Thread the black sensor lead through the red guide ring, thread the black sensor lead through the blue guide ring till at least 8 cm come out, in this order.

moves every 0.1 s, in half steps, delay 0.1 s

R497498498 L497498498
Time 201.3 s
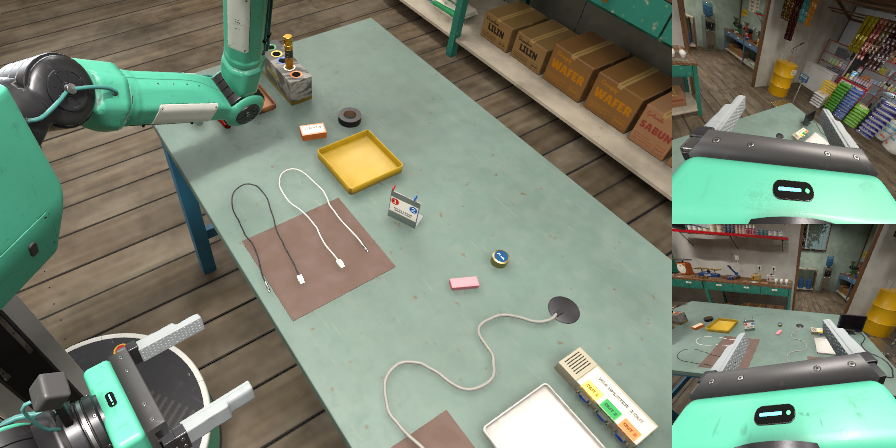C551 R474633312581507559559476423110e385709264 L523587438596507472473485405110e450671476

L493504495502502501500
L489514492505504503493
L479534485510510507500
R497498500 L469554478515514513489
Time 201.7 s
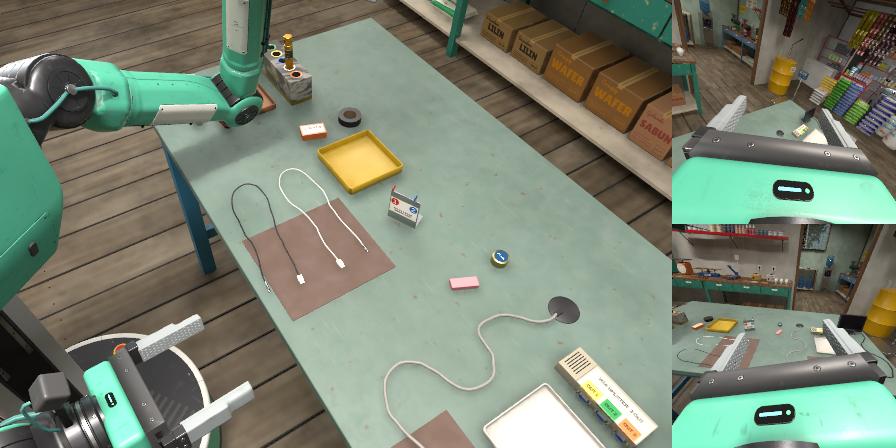C551 R474633312580507559559476423110e385709264 L521590437595510470471487405103e450671476

L462568471519518515500
L459574469520520517494
L457578467521522519500
L457580467521522519494
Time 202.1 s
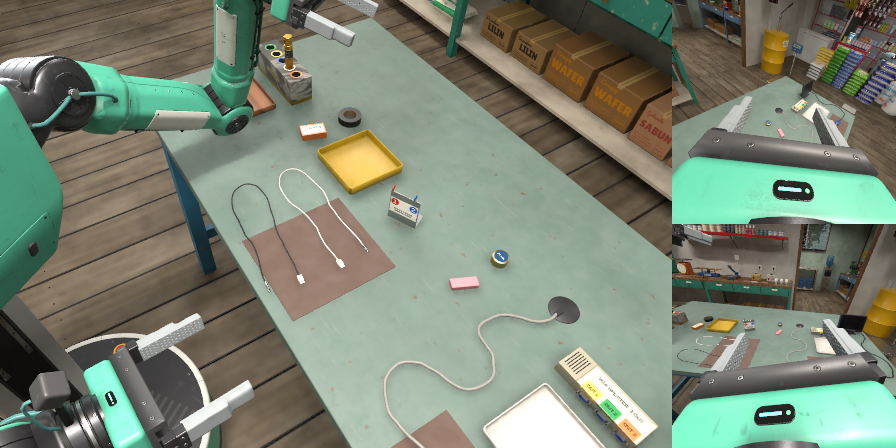C551 R474632312580507559559476423110e385709264 L513606431588526459459496409090e444678475

L457578470522522518500
L457578470522522518494
L456580469522520518500
L455580471521520519493
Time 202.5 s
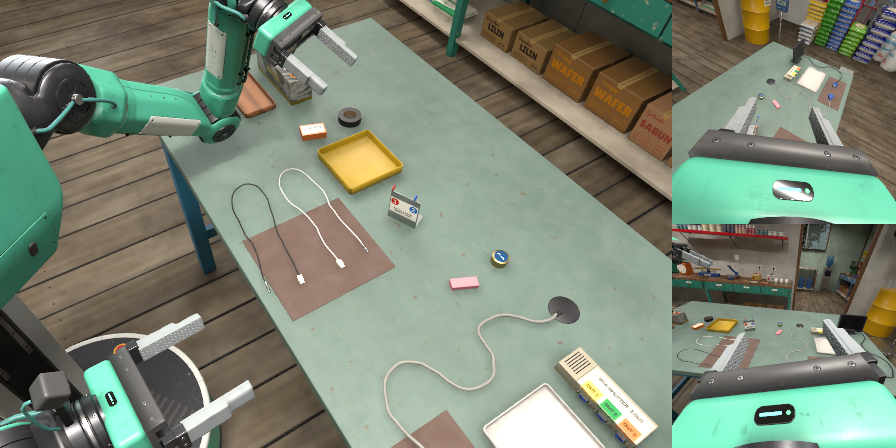C551 R474632312580507559559476423110e385709264 L504624424575544451445503417078e436684475

L455576471521522519500
L455578471523522519494e452496530
L455578471522522518500e450490533
L453578472521522519494
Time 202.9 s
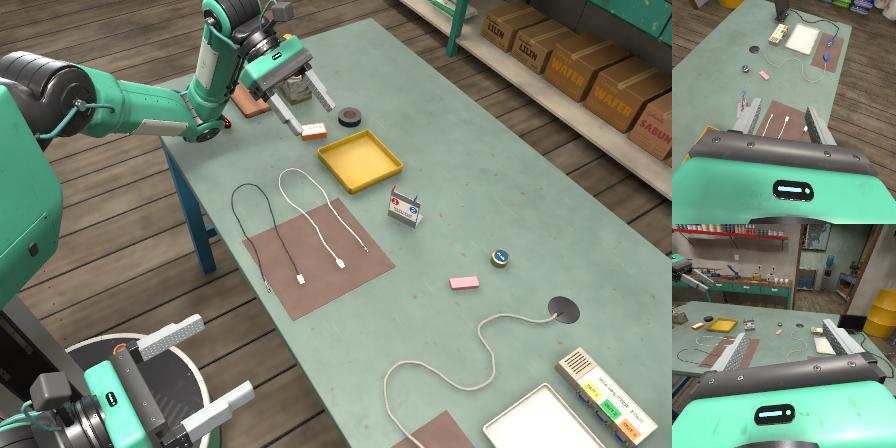C551 R474632312580507559559476423110e385709264 L494644417558564449430508429065e424686480

L455576473521522519500e461484529
L455576473522522518494e458472539
L454576475522520518500e471478528
L452578474522520518494e483486517
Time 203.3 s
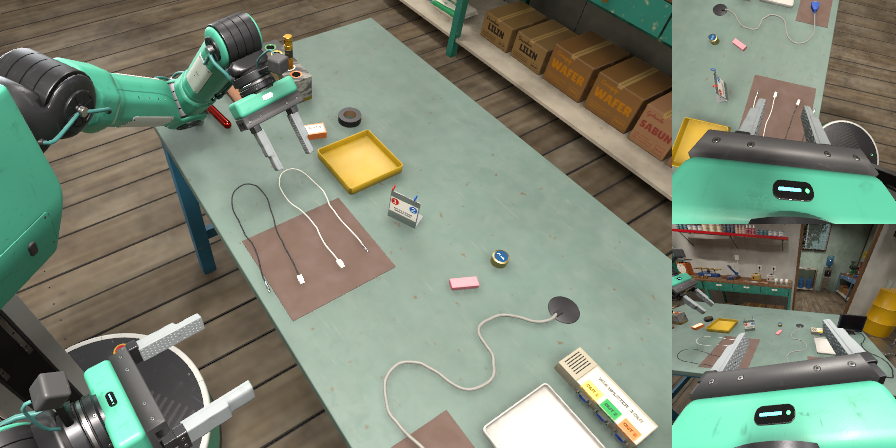C551 R474632312580507559559476423110e385709264 L486659412542577452419508441053e417683485

L455574473522520518500
L454576475521522519494
L456572476519522518500
L459568479519520515500
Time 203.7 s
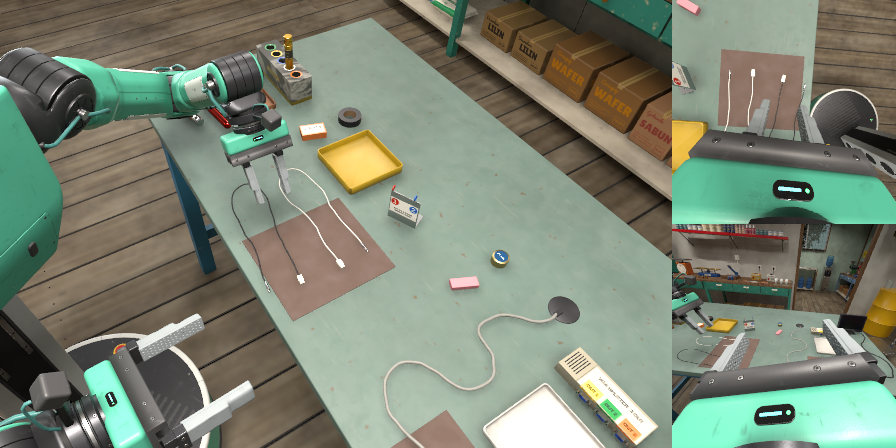C551 R474633312581507559559476423110e385709264 L476677407524589460410504456041e415680488

L465554483515516513500
L476534488510510510500
L486516495
L494504498502502501500
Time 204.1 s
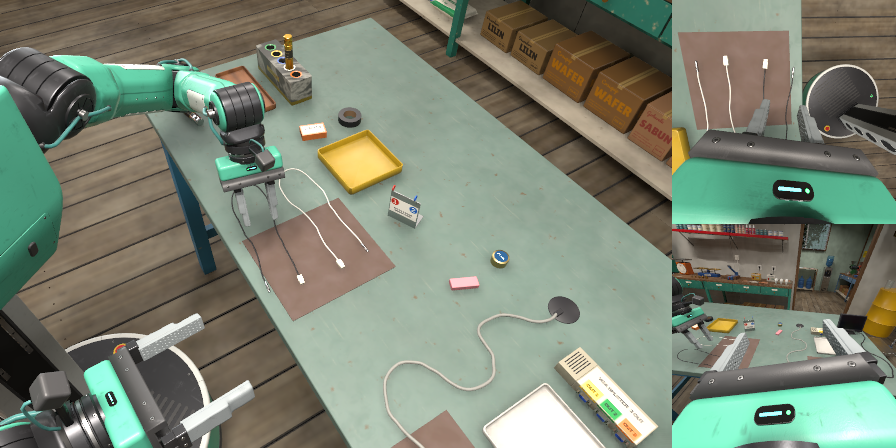C551 R474633312581507559559476423110e385709264 L470687404512594468406500466041e416676490

hold
hold
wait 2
L497498498
L495496497
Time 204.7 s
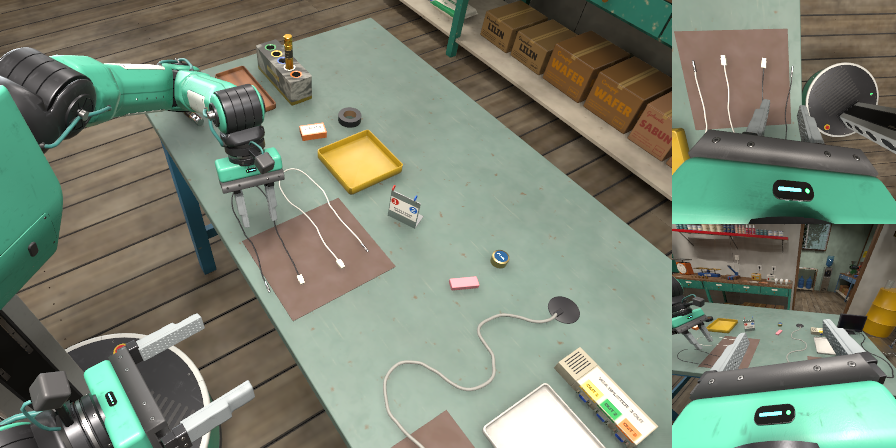C551 R474633312581507559559476423110e385709264 L470688404511594468406500466041e416676490

hold
hold
L497500498500500500496
L497508493
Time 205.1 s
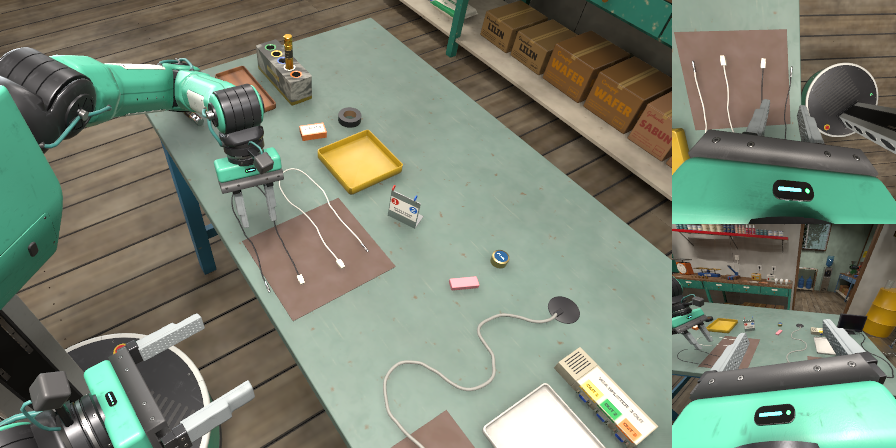C551 R474633312581507559559476423110e385709264 L470687403512594468406500466041e417676490

L496520488500500500491
L496542475
L495562462500500500492
L494572459
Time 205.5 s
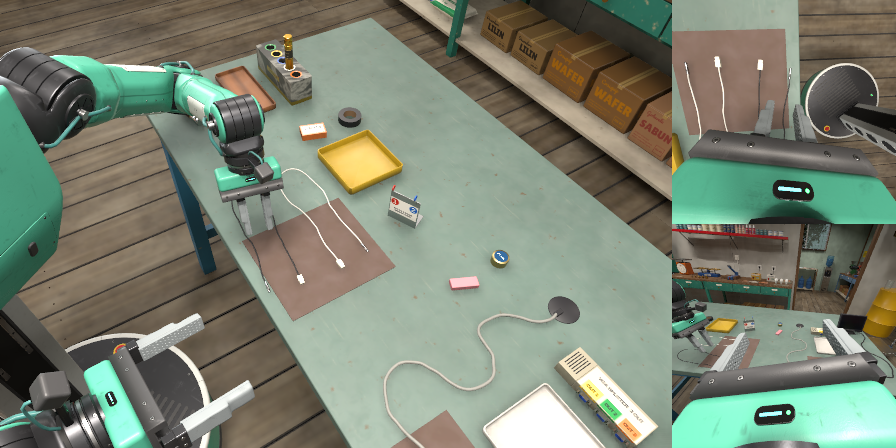C551 R474632312581507559559476423110e385709264 L469693400511594468406500466029e416678489

L493568461501500498497e491538471
L495550469
L497530481498502499500
hold
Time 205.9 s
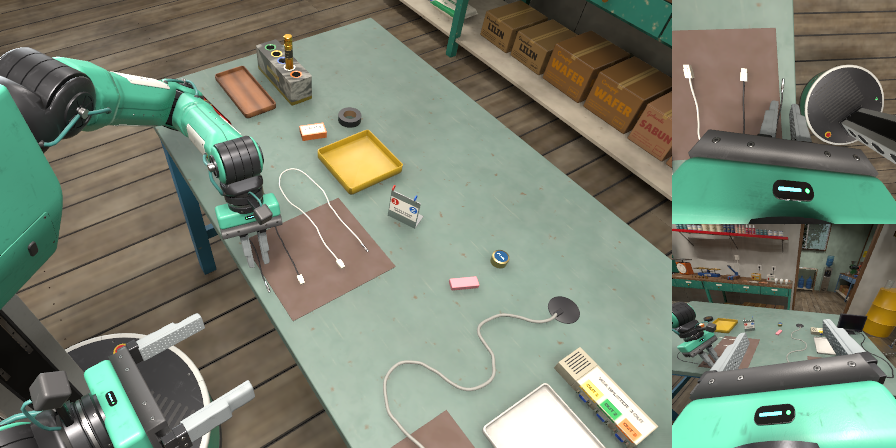C551 R474632312581507559559476423110e385709264 L469707392511594468406500466018e415684484

L497502498500500500500
hold
hold
L499506502
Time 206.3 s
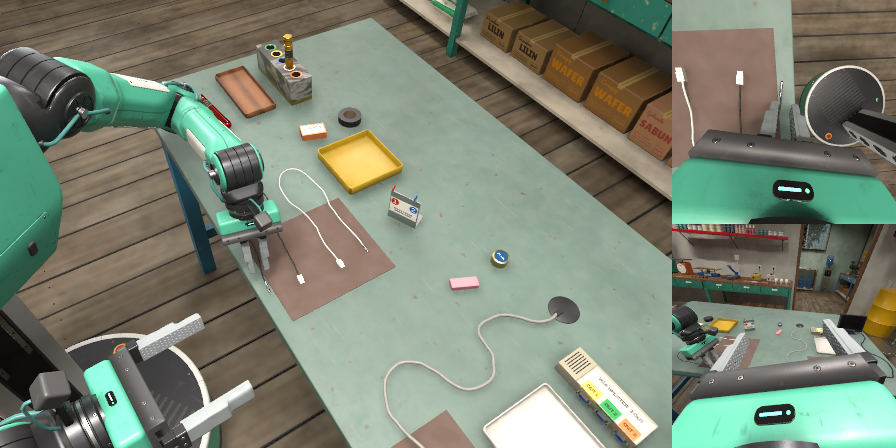C551 R474633312581507559559476423110e385709264 L468709391511594468406500467018e415685484

L499516502500500500497
L499520502
L499520502
L497516500
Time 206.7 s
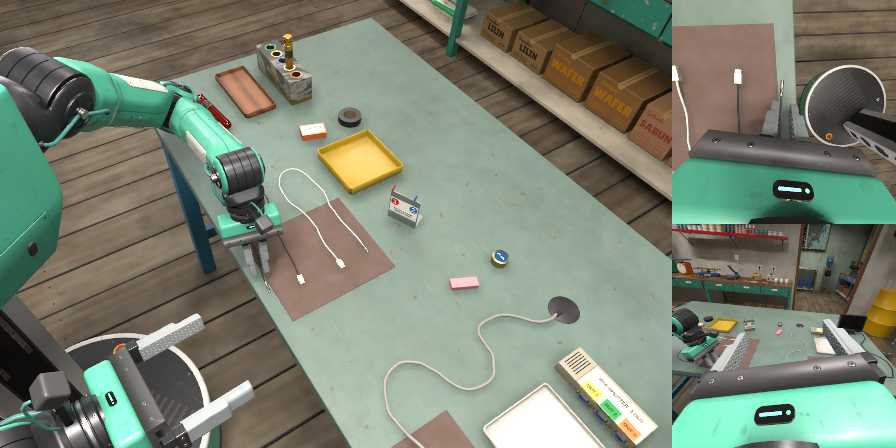C551 R474633312581507559559476423110e385709264 L469712392511594468406500467015e413686484

L497512500
L498506499
hold
hold
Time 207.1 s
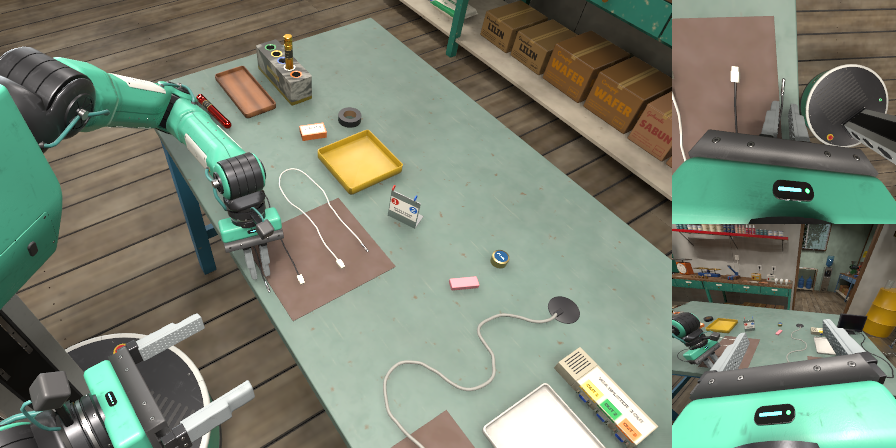C551 R474632312581507559559476423110e385709264 L469716392511594468406500467015e411686484

L498498499500500500495
hold
L497498500500500500495
L497498500500500500497
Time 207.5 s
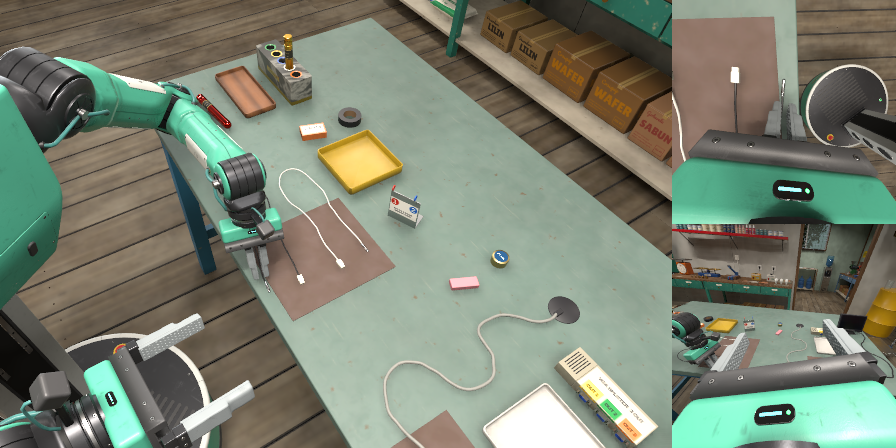C551 R474633312581507559559476423110e385709264 L469716392511594468406500467010e411686484

hold
L498498499501500498497
hold
hold
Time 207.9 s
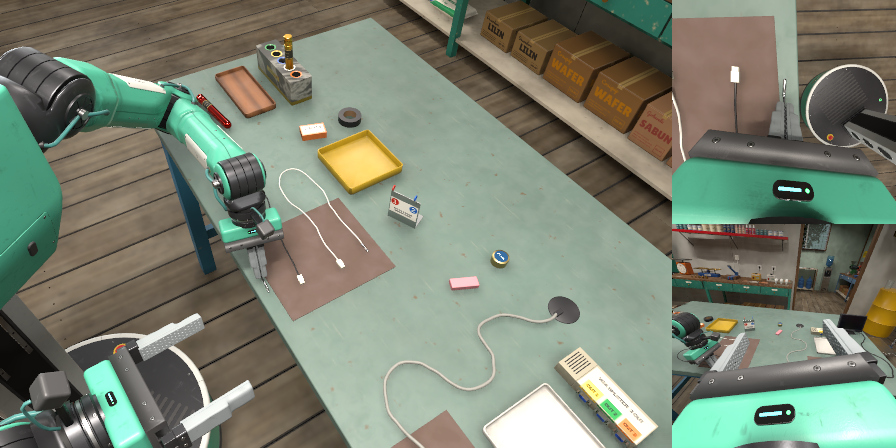C551 R474632312581507559559476423110e385709264 L469716392511594468406500467001e411686484

R503506507499498502500 L500486503498498499500
R509514519 L507472507497496498500
R520524538498494506500 L520450517497490498504
R531534556496492509500 L530432523495484497500e515490506
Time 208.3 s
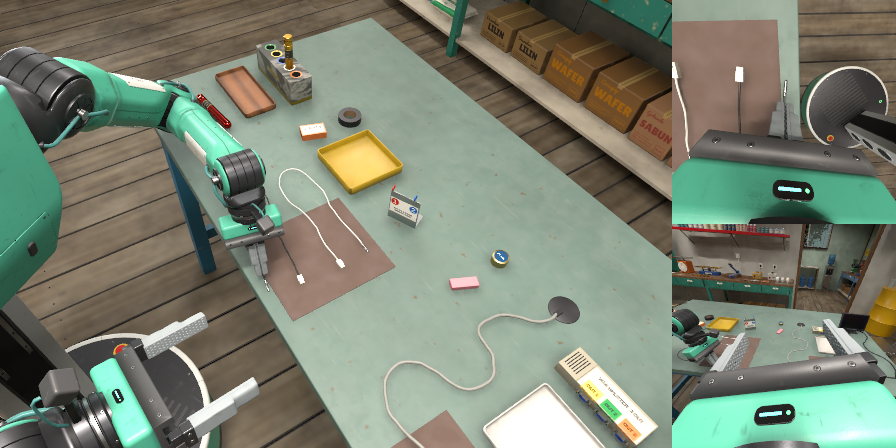C551 R475634314580508560560476423110e385709265 L470713393513594467406501465001e411685485

R541542568495490511500 L540428533493480495500e510490507
R543548571495490514500 L548432543492478494500e506488509
R542550573495488514500 L558446550492478494500e501490508
R540550575494488513500 L565460558493478495500e498496503
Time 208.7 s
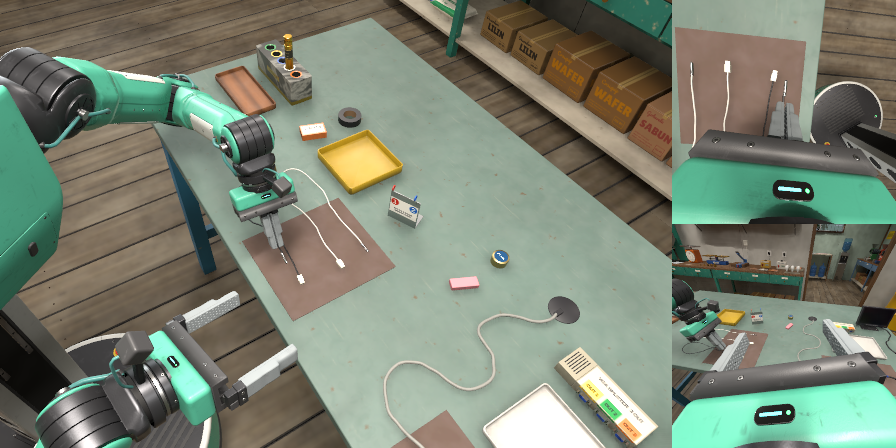C551 R484644328574517565567479429110e391708272 L479698400520591465412501452002e414682487

R543550574494488513500 L570472564493478495500
R543548574495490514500 L569484565493480493500
R543550574495490514500e537486541 L571488567493478493500
R542550576494488513500e539482542 L571486567493478493500
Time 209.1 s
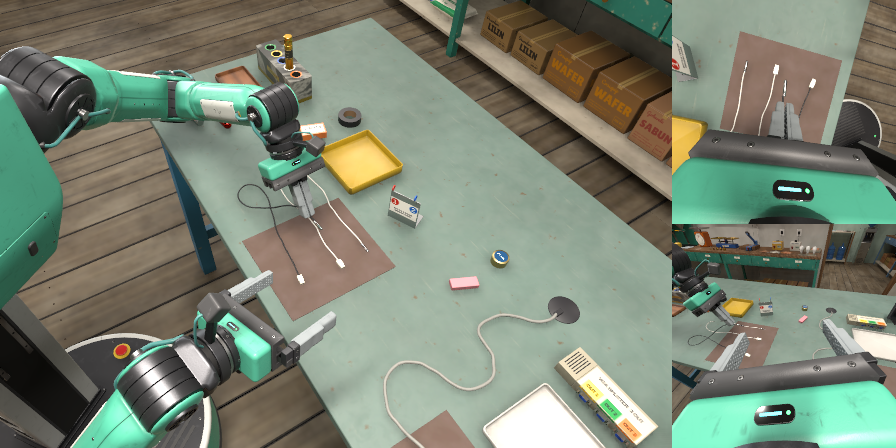C551 R496657347565528571576484437110e400705281 L496692416531588463422501437002e412682487

R543550574494488513500e538478539 L572486565495478494500
R543548574495488514500e540474540 L570486564495480494500
R542548573495490514500e542472541 L561490552495484497500
R543548574494490513500e549462524 L552492541497490498500
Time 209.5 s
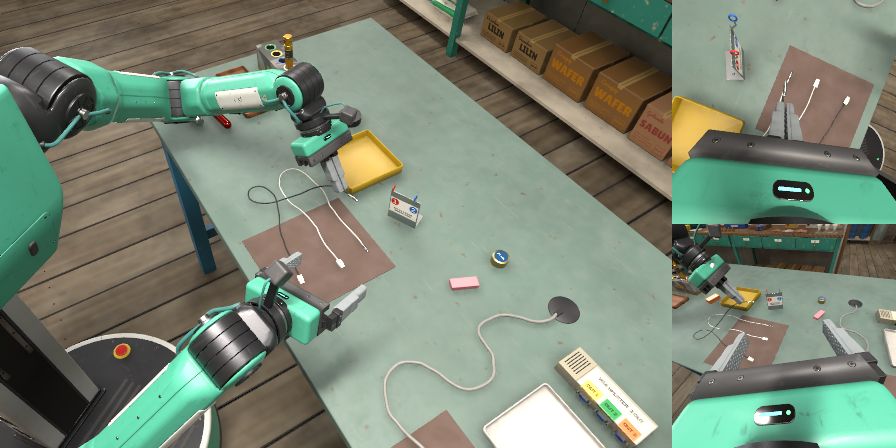C551 R504667362556537574582489444110e406701288 L510689428538585464432500427002e414682487

R542548573494488513500e556452510 L547494530500494497500
R543548571495490514500e561442504 L544496524500498497500
R539544566495490514500e558440511 L535496517
R535538558495492511500e553442515 L525496513
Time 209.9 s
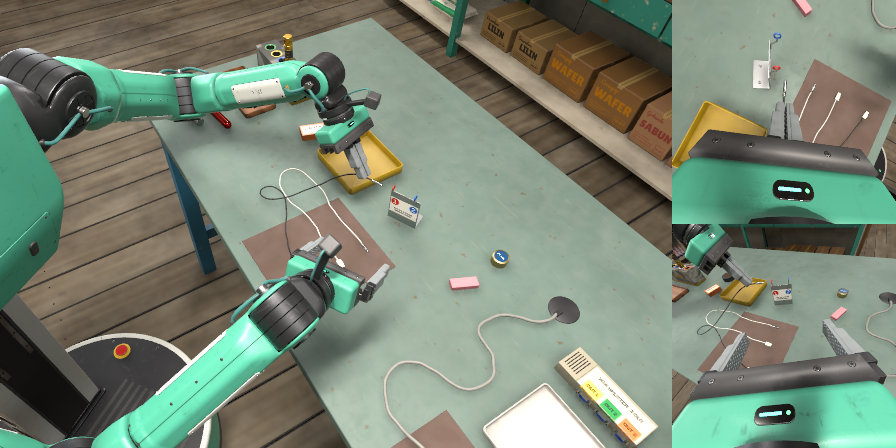C551 R514678379545545577587495451110e417692291 L521689436541584465435500424002e419680487

R523526540497494508500e540454513 L513496506
R514514522e523470509 L502496501
R504502508500498500500
R499498502
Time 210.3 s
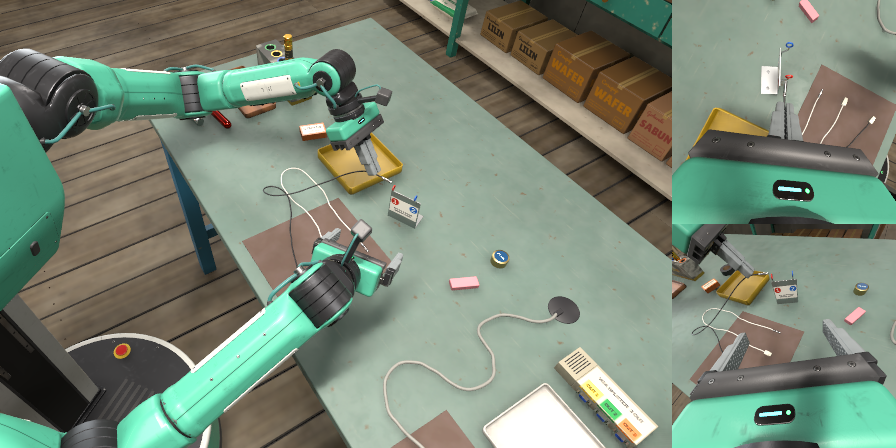C551 R520685389538550578590500456110e426682294 L525689438541584465435500424002e422679487

R498498499500500500500
R498498499
hold
hold
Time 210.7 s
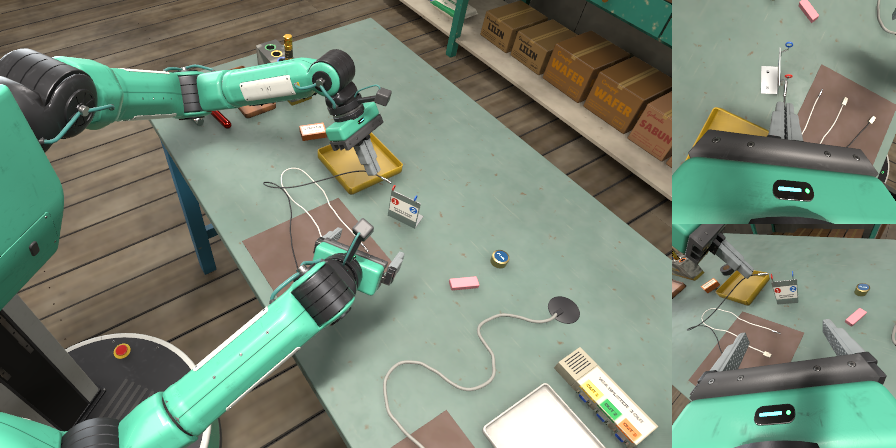C551 R521685389538550578590500456110e426681294 L525689438542584465435500424002e422679487

R495496497
R495494497
hold
hold
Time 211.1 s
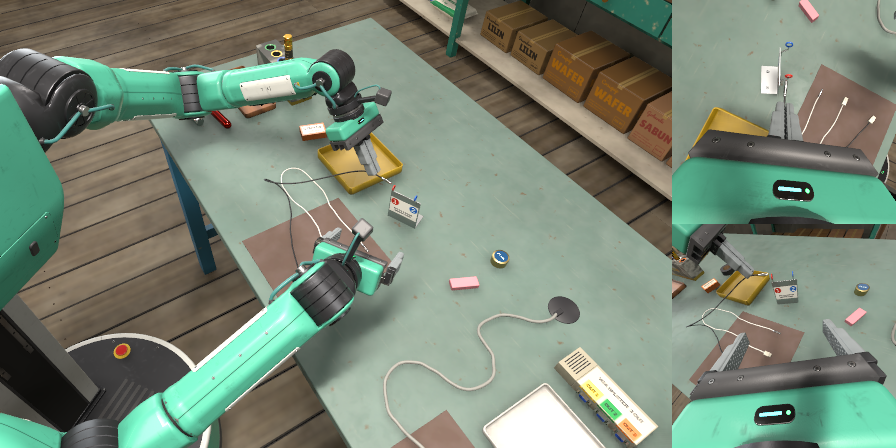C551 R520685389538550578590500456110e426681293 L525689438541584465435500424002e422679487

hold
hold
hold
hold
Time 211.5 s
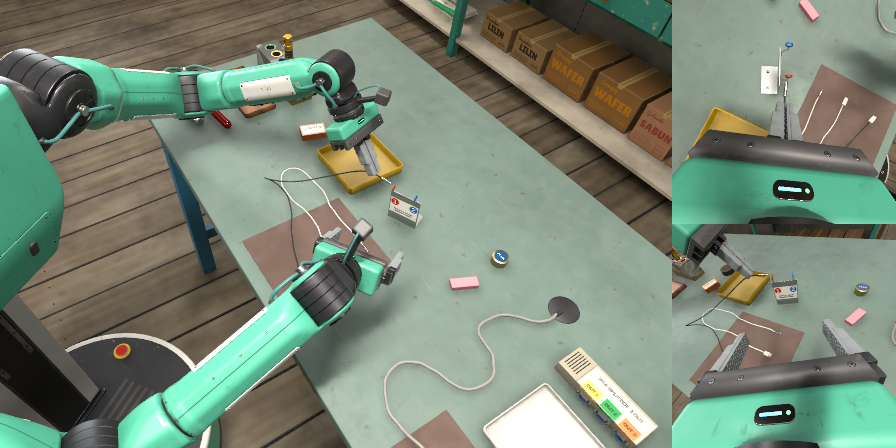C551 R520685389538550578590500456110e426681293 L525689438541584465435500424002e422679487

hold
hold
hold
hold
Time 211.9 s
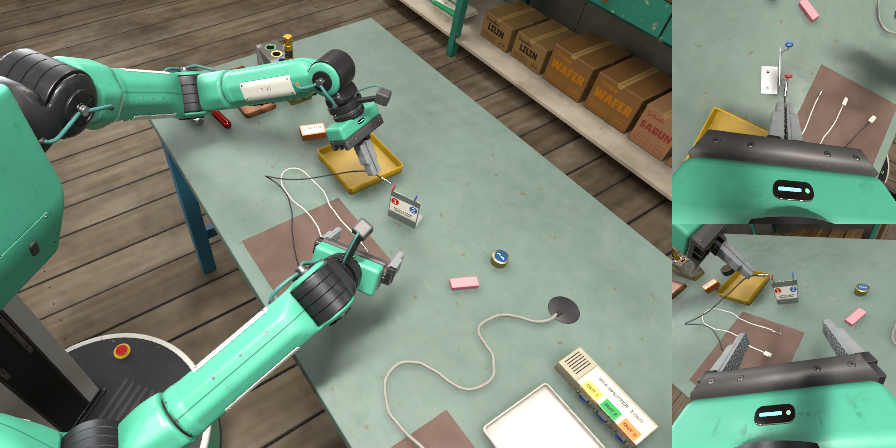C551 R520685389538550578590500456110e426681293 L525689438541584465435500424002e422679487

hold
hold
hold
L499500494500498500500
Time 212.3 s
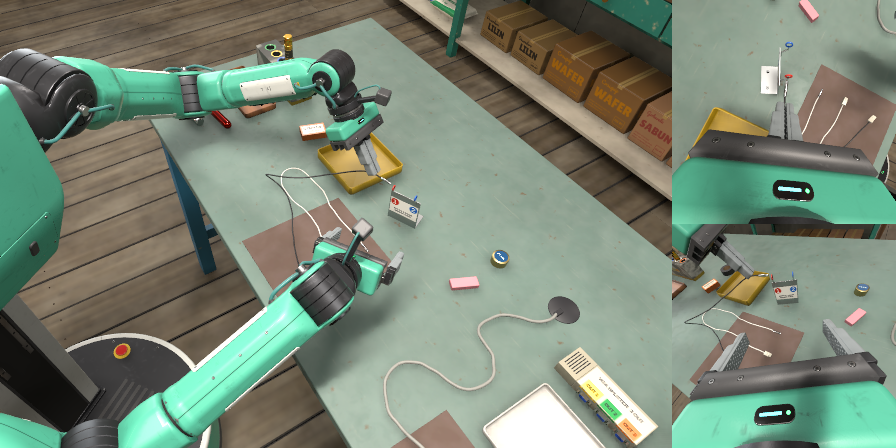C551 R520685389538550578590500456110e426681293 L525689438541584465435500424002e422679487

L501504488
L504502488
L505498489
L507498490
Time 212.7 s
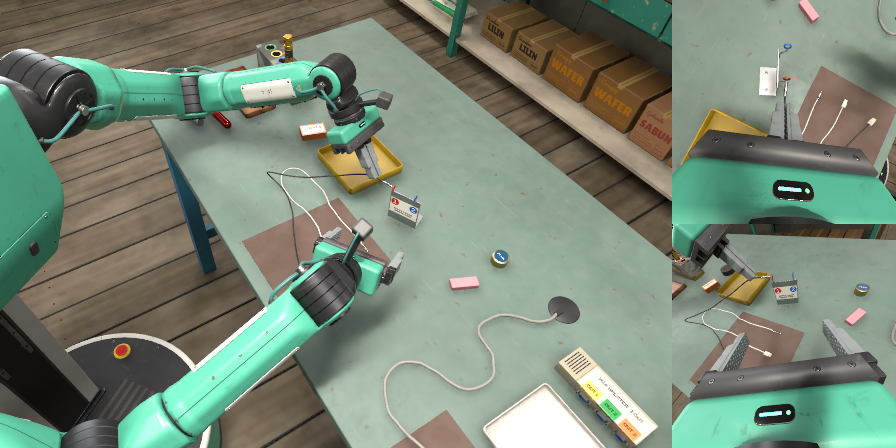C551 R520685389538550578590500456110e426681293 L526690436542584465436500423002e423679486

L511498488
L518498485
L520500482
L519498484
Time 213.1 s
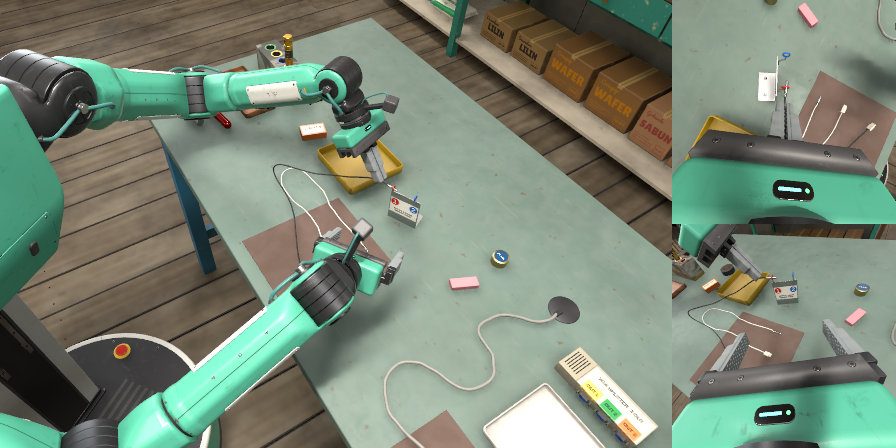C551 R520685389538550578590500456110e426681293 L529690434541584465436500423002e426678485

L515496486
L506496492
L500498497
hold
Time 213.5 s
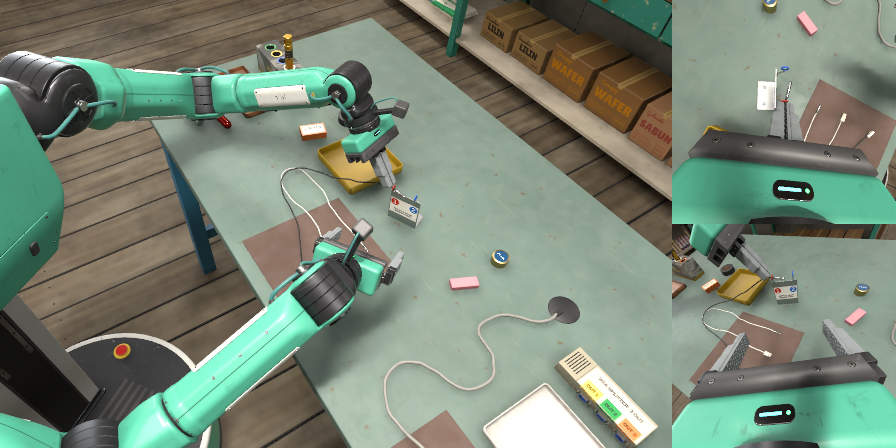C551 R521685389538550578590500456110e426681293 L533690431542584465436500423002e430677484

hold
hold
hold
hold
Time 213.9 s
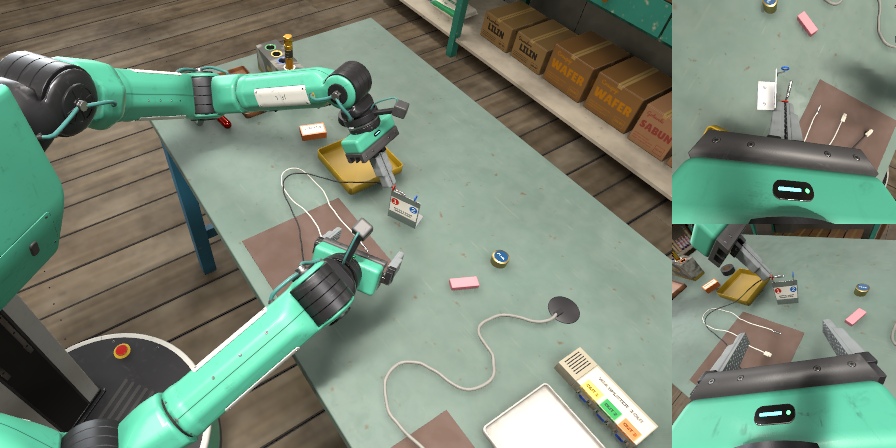C551 R520685389538550578590500456110e426681293 L533690431542584465436500423002e430677484

hold
hold
hold
hold
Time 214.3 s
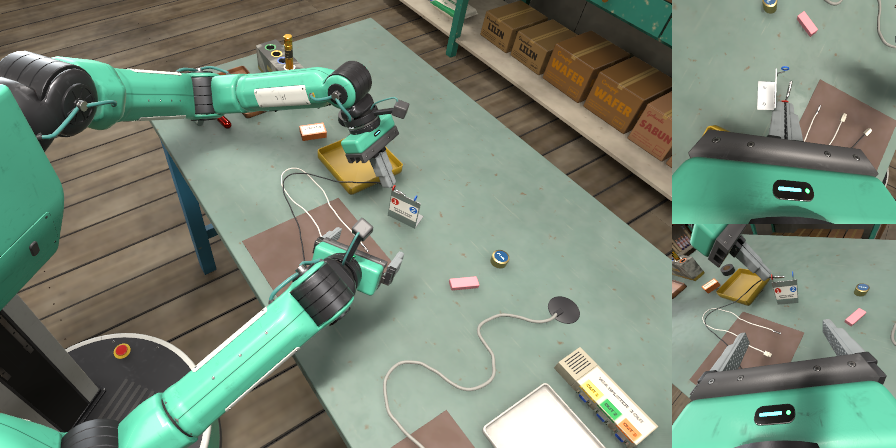C551 R520685389538550578590500456110e426681293 L533690431542584465436500423002e430677484

L498496499500498500514
hold
hold
hold
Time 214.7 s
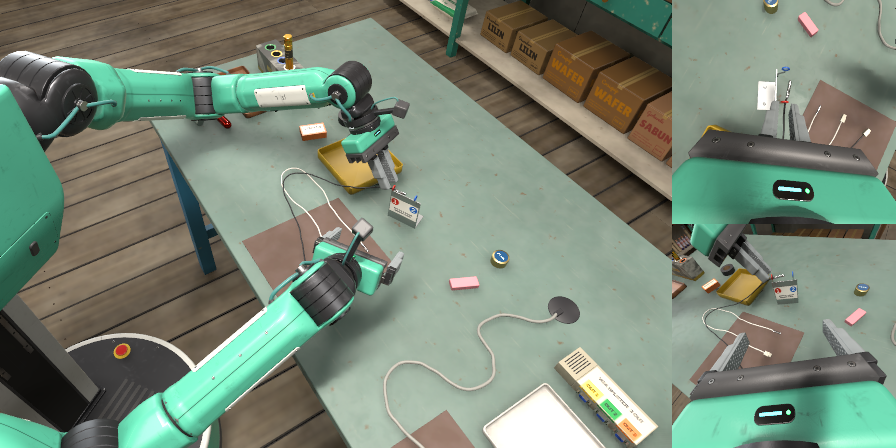C551 R520685389538550578590500456110e426681293 L533690431542584465437500423016e430677484

L493500503501500498503
L487506505
L478512511500498500505
L470520518498496499500
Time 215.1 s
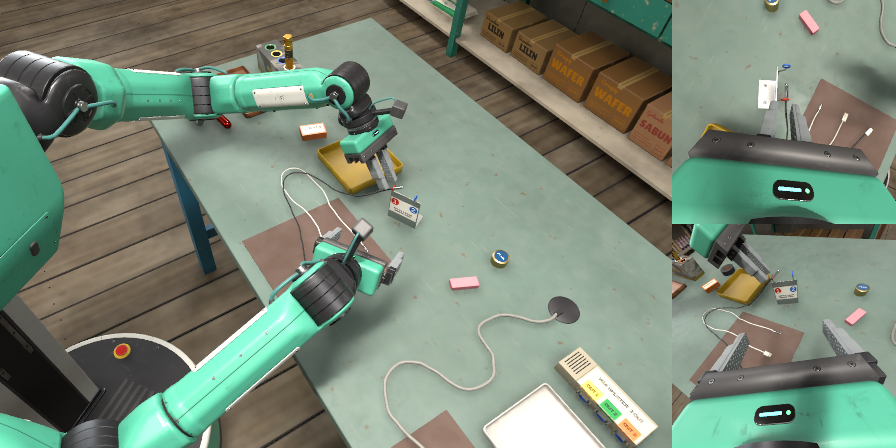C551 R520685389538550578590500456110e426681293 L532691432542584466437500422019e428678485

L462526522498496499506
L460528526498496499500
L464524524
L472518515501496498500e467518494
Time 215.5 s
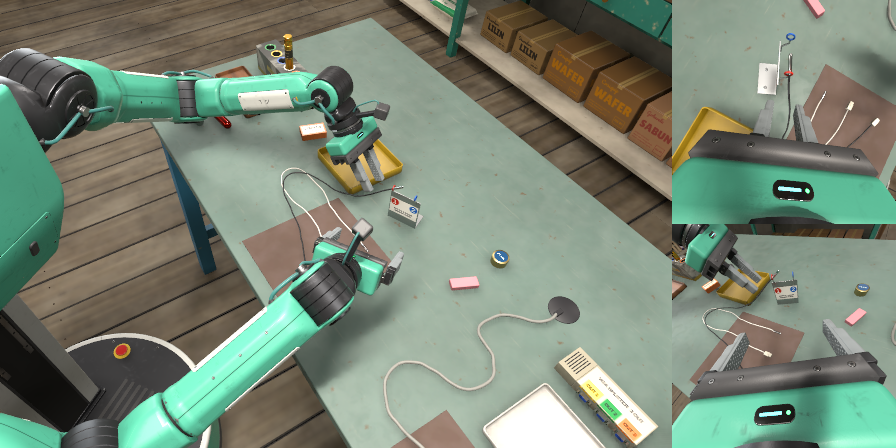C551 R520685389538550578590500456110e426681293 L525697437544583466439500421030e418682486

L484510509
L492502504
L497498500500500500503
hold
